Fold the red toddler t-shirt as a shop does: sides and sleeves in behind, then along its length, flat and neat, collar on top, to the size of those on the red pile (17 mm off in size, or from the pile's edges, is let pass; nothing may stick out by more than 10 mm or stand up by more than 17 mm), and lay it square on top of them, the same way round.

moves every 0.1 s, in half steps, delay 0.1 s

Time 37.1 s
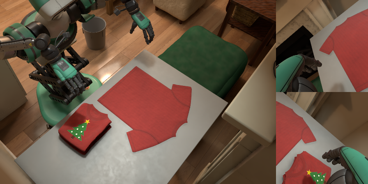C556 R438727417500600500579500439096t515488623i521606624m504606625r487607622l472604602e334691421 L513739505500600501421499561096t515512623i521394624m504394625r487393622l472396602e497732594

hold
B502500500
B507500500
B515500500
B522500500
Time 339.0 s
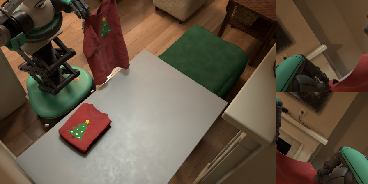C556 R453676471551584483572448454000t512553619i521542623m503559624r487549622l473551609e353685439 L479676500522585452446552567000t517456624i523444627m502453625r487453622l472451610e474708597

hold
hold
R500500500 L500500500
hold
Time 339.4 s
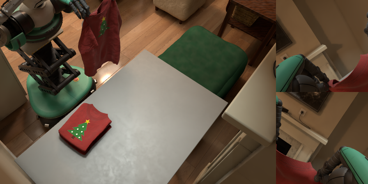C556 R453675471551584483572448454000t512553619i521542623m503559624r487549622l473551609e353685439 L479675500522585452446552567000t517456624i523444627m502453625r487453622l472451610e474708597

hold
hold
hold
B502500500
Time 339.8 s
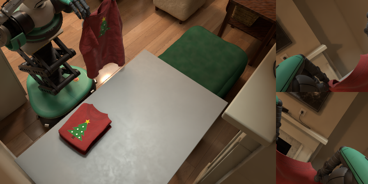C556 R453676471551584483572448454000t512553619i521542623m503559624r487549622l473551609e353685439 L479676500522585452446552567000t517456624i523444627m502453625r487453622l472451610e474708597

B505500500
B506500499
B505500499
B498500500
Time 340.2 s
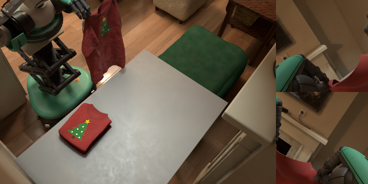C556 R454676470551584483572448454000t512553619i521542623m503559624r487549622l473551609e354685438 L481676499522585452446552567000t517456624i523444627m502453625r487453622l472451610e476708596

hold
hold
R483504512502500502500 L483504514500500502500
R485520512505500506500 L481520514504498504500
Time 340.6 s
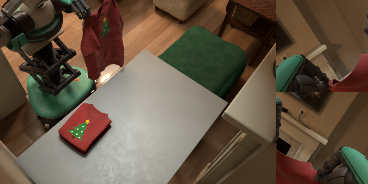C556 R453675472551584483572447454000t512553619i521542623m503559624r487549622l473551609e353685438 L479675500522585452446552566000t517456624i523444627m502453625r487453622l472451610e475708597

R480526516505498508500 L476526519505496506500
R474524519505498506500 L470524521505496506500
R478530516505498506500 L476528519505498506500
R487534509505498508500 L485534512507498507500
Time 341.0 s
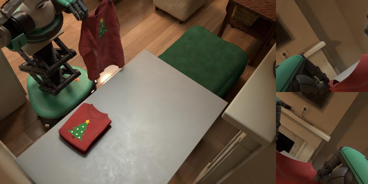C556 R449681475548587486574452453000t512553619i521542623m503559624r487549622l473551609e352686437 L474681504520587455443548567000t517456624i523444627m502453625r487453622l472451610e474710600

R496542504507498509500 L494544505507500507500
R498548502507498509500e497512490 L498550502509500509500
R498554502507500509500e497512490 L498554504509500509500
R498558502507500509500e499516488 L496556502509498509500
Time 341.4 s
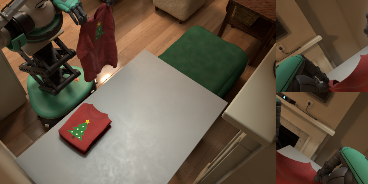C556 R447690476543590491577459452000t512553619i521542623m503559624r487549622l473551609e351689435 L473690505515590459440541569000t517456624i523444627m502453625r487453622l472451610e475713603

R500560502509500509500e500520486 L498560502507498509500
R502560500509500509500e501518488 L502560500507500509500
R502558500507500509500 L504558500507500509500
R502554498507500507500 L504554498507500507500
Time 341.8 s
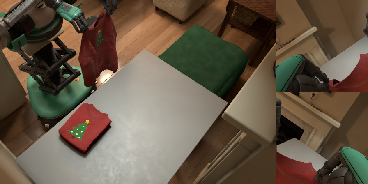C556 R447704476536593496580467450000t511553619i521542623m503559624r487549622l473551609e352692432 L473704506509593465437533570000t517456624i523444627m502453625r487453622l472451610e474717606

R506550495507500507500 L506550495507500507500
R507546493505500508500 L507546493507500505500
R509542491505500508500 L511542493507500505500e499508508
R511540491505500506500 L511540493505500506500
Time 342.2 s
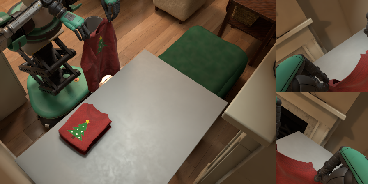C556 R449714475531595500581473448000t511553619i521542623m503559624r487549622l473551609e353696430 L474714505505595469436527572000t517456624i523444627m502453625r487453622l472451610e474721608

R511536493504500504500 L511534491503500506500
R510532495502500504500 L509532491502500504500
R506520495 L506520495502500502500
R502508498 L502508500
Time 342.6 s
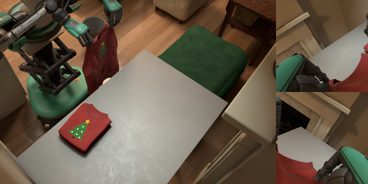C556 R451721474529596502582477448000t511553619i521542623m503559624r487549622l473551609e354699429 L476721503502596471435523572000t517456624i523444627m502453625r487453622l472451610e475722609

hold
hold
hold
hold
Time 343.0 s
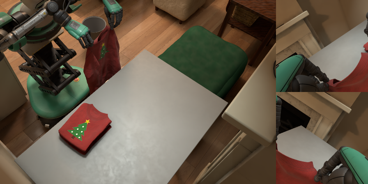C556 R451721474529596502582477448000t511553619i521542623m503559624r487549622l473551609e354699429 L476721503502596471435523572000t517456624i523444627m502453625r487453622l472451610e474722609

hold
hold
hold
hold
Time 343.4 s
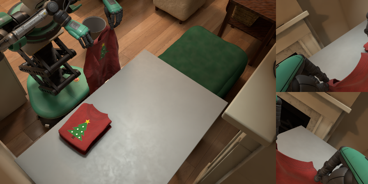C556 R451721474529596502582477448000t511553619i521542623m503559624r487549622l473551609e354699429 L476721503502596471435523572000t517456624i523444627m502453625r487453622l472451610e474722609

hold
hold
hold
hold
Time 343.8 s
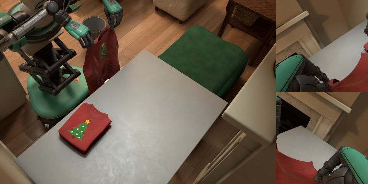C556 R451721474529596502582477448000t511553619i521542623m503559624r487549622l473551609e354699429 L476721503502596471435523572000t517456624i523444627m502453625r487453622l472451610e474722609

hold
hold
hold
hold
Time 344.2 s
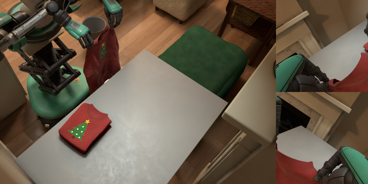C556 R451721474529596502582477448000t511553619i521542623m503559624r487549622l473551609e354699429 L476721503502596471435523572000t517456624i523444627m502453625r487453622l472451610e474722609

hold
hold
hold
hold
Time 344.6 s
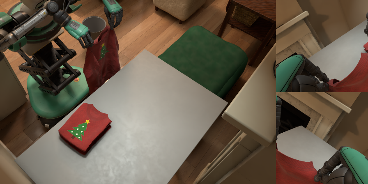C556 R451721474529596502582477448000t511553619i521542623m503559624r487549622l473551609e354699429 L476721503502596471435523572000t517456624i523444627m502453625r487453622l472451610e474722609

hold
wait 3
R509508493502498500500e496500498 L509510493
R519518486504498502500 L518520484502500502500
R526526479 L526526479504500504500
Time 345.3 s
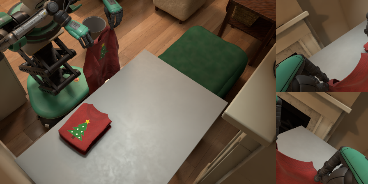C556 R452722472528596504583477448000t511553619i521542623m503559624r487549622l473551609e354700429 L478722502502596471435523573000t517456624i523444627m502453625r487453622l472451610e475723608

R528530477502500502500 L528530477
R528530477502500502500 L528530477502500502500
R528532477502500502500 L528532477502500502500
R530534477502500502500 L529534475502500504500
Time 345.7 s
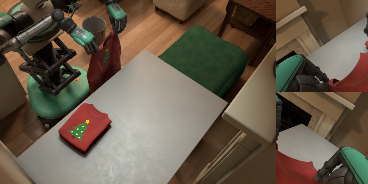C556 R458729468527596505583480448000t511553619i521542623m503559624r487549622l473551609e356703428 L483729497500596474435520573000t517456624i523444627m502453625r487453622l472451610e476725605

R533536474502500504500 L533536474
R535538472504500504500 L535538472502500504500
R535540470 L535542470502500504500
R535542470502500502500e518516500 L537544470502500504500
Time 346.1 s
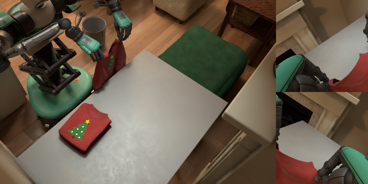C556 R465737462524597508584483448000t511553619i521542623m503559624r487549622l473551609e360708427 L490737492497597476434516574000t517456624i523444627m502453625r487453622l472451610e478728601

R537544470502500504500e522514502 L537544470502500504500
R539546470504500504500e520516502 L539546470504498504500
R539550470504500504500 L539548470
R539550470504500504500 L537552468502500504500
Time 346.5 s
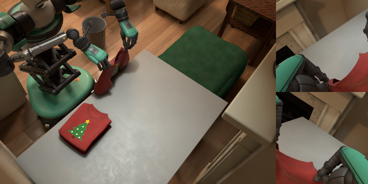C556 R472745457522597510584487448000t511553619i521542623m503559624r487549622l473551609e364711427 L497745486494597478434513574000t517456624i523444627m502453625r487453622l472451610e479731595

R539548470502500504500 L539550470502500504500e505510469
R537548470502500504500 L537548470504500504500
R537546470502502504500 L537546472502500504500
R535544470504502502500 L535546470502500504500
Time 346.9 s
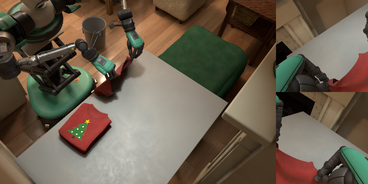C556 R480756450518598512585491447000t511553619i521542623m503559624r487549622l473551609e370716428 L505755480492598480434509574000t517456624i523444627m502453625r487453622l472451610e480734589

R535542470502500502500 L535544470
R533540472502500502500 L533540470502498502500
R533538472502500502500 L533536472502498502500
R531534474502500502500e528514513 L531534474502500502500
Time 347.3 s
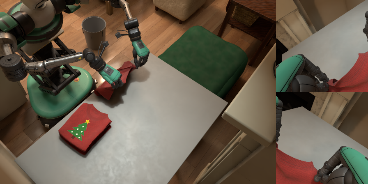C556 R488765444516598514585494447000t511553619i521542623m503559624r487549622l473551609e376721430 L513765473489598482433506574000t517456624i523444627m502453625r487453622l472451610e480737581

R529532475502500502500e526512513 L530534477502500502500
R528528477502500502500 L528530477502500502500
R528530477 L526530477
R528526477 L526526477502500502500
